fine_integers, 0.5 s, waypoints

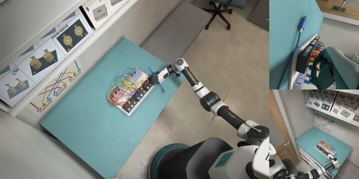R 689 -195 61, 79 42 -46, -46 89 2, 1, tips 16 34 107, 19 55 110, 7 44 64, -10 43 57, -21 42 52. Base. Camera 371 375 1272, 25 -32 -91, -72 -69 5
68884,-19459,6098,-4784,20027,3179,88,1614,3371,10682,1885,5519,10960,673,4399,6417,-990,4268,5747,-2139,4159,5188,0,0,0

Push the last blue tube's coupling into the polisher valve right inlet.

69011,-19619,5020,-4793,20014,3160,0,2114,5871,8882,2486,2819,8560,673,4518,6304,-1026,4263,5612,-2169,4179,5165,4,-4,-1
